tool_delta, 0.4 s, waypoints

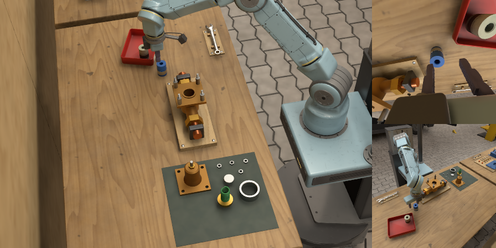R -165 1393 1465, 0 100 0, -18 0 98, 46. Base. Camera 1480, -4 77 64, 100 5 0

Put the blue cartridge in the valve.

R493486513500500500500 B500500500
